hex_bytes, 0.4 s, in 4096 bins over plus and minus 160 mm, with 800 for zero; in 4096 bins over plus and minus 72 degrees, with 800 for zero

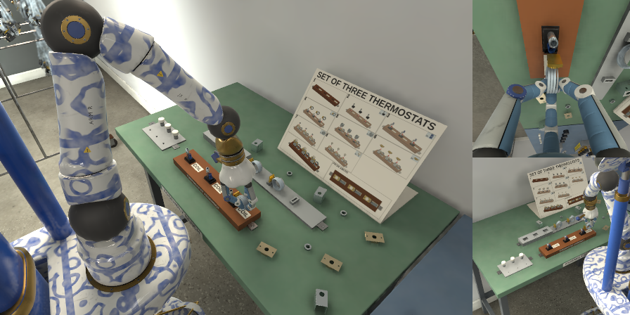R 13 636 559, 19 98 -9, 97 -18 16, 3, tips 0 -8 146, 7 3 146, -11 6 147. Base. Camera 1559, -1 65 76, 100 2 0

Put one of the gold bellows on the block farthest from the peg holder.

80D7DE84C8158067DBFFF80080080080D800800800800800800800800
